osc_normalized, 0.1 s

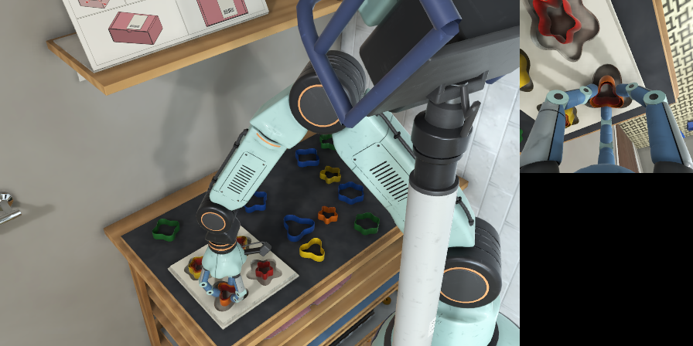R 381 229 904, 1 -1 -100, -51 86 -1, 31, tips 0 -22 147, 20 12 146, -21 12 147. Base. Camera -254 628 1823, 62 -49 -62, -64 -77 -3

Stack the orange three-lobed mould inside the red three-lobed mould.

[0.000, 0.000, -0.004, 0.000, 0.000, 0.000, 0.77, 0.000, -0.010, 0.004, 0.010, 0.009, 0.006, -0.010, 0.009, 0.005, 0.000, 0.000, 0.000]
